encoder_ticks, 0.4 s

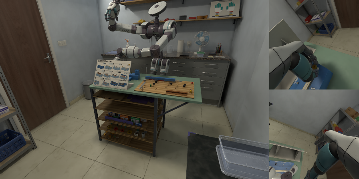R joints 114 47 -57 104 -104 107 -131, 649 -220 1495, 0 0 -100, 100 0 0, 119, tips 21 -14 152, 30 130 154, 6 130 155. L joints 77 6 -85 86 28 -78 69, 691 -237 911, 3 5 -100, -98 22 -1, 15, tips 23 -40 152, 34 -75 154, 8 -76 154. Torso joints 542. Base. Camera 1834 1043 1395, -70 -58 -41, -63 78 -4
3342,2586,1402,3231,862,3261,562,119,21,-14,152,30,130,154,6,130,155,2926,2114,1076,3022,2368,1163,2835,15,23,-40,152,34,-75,154,8,-76,154,542,0,0,2048

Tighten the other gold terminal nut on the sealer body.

3343,2586,1402,3231,862,3261,563,119,21,-14,152,30,130,154,6,130,155,2953,1948,1047,2814,2403,836,3271,15,22,-39,153,34,-76,154,8,-76,154,542,0,0,2048
